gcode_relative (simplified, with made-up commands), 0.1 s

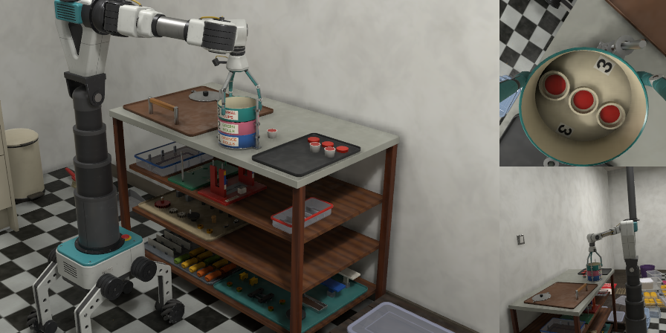R 409 -384 147, 1 0 -100, 100 2 1, 150, tips 0 -81 200, 71 41 201, -70 42 200. Base. Camera -1514 -2126 995, 69 61 -39, 66 -75 0

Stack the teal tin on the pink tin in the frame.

G91 G1 X0.0 Y0.0 Z0.0 A0.0 B0.0 C0.0 S150.8
M100 (thumb) 0.0 -4.3 -1.0
M100 (index) 6.2 3.7 -1.0
M100 (middle) -6.2 3.5 -1.0
